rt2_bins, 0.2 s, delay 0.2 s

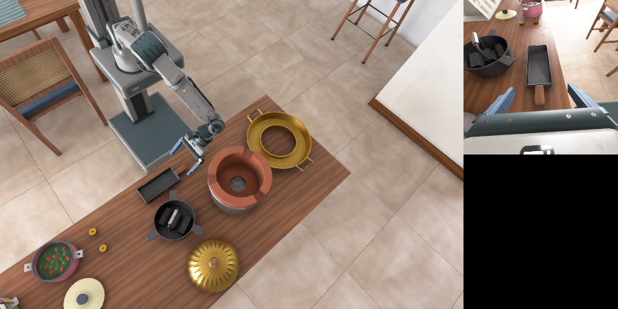R 610 -123 75, -3 -77 -64, -100 1 3, 110. Base. Camera 1070 -340 1143, -30 34 -89, 65 76 7

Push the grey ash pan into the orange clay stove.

0 129 128 128 128 128 128 0 128 128 128
